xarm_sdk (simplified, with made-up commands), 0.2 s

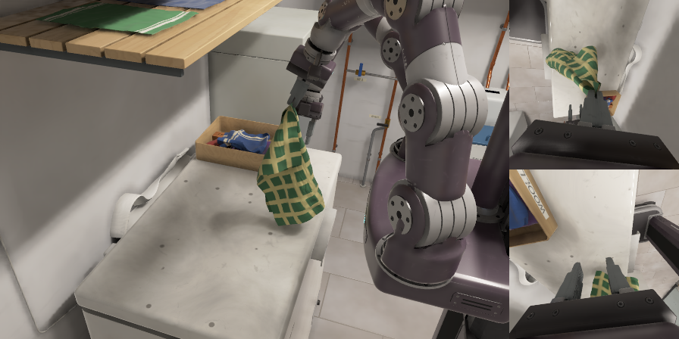R 393 -391 173, 8 34 -94, -100 2 -7, 44. L 367 -156 404, 36 -9 -93, 93 -1 36, 2. Base. Camera 162 770 812, 26 -80 -54, -95 -32 2
right.set_servo_cartesian([392.5, -391.2, 172.5, -175.6, 19.9, -89.7])
right.set_gripper_position(394)
left.set_servo_cartesian([366.9, -156.2, 403.7, 158.7, 4.9, 87.8])
left.set_gripper_position(20)
base.move(0.0, 0.0, 0.0)

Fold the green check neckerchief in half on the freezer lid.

right.set_servo_cartesian([393.7, -403.6, 165.2, -175.7, 20.2, -89.8])
left.set_servo_cartesian([366.9, -170.7, 403.7, 158.6, 5.0, 87.6])
left.set_gripper_position(0)
base.move(0.0, -0.2, 0.0)
